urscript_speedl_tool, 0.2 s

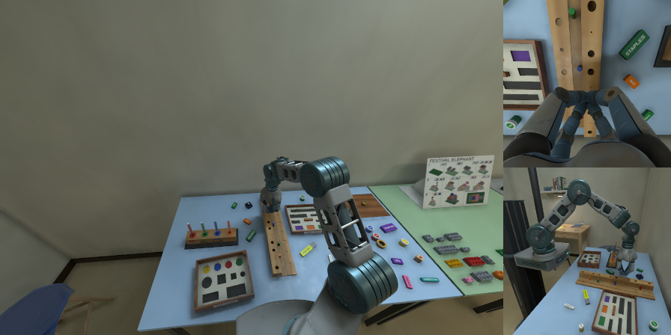R 94 713 563, 0 100 0, -76 0 65, 2, tips 0 -10 157, 11 0 157, 0 11 157, -10 0 158. Base. Camera 1569, 0 61 79, 100 0 0

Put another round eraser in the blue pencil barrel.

speedl(in_tool([0.191, 0.097, -0.088, 0.00, 0.00, 0.00]), a=5)
rq_move(255)
set_thumb([0.000, 0.000, 0.000])
set_index([0.000, 0.000, 0.000])
set_middle([0.000, 0.000, 0.000])
set_ring([0.000, 0.000, 0.000])
set_base([0.000, 0.000, 0.00])
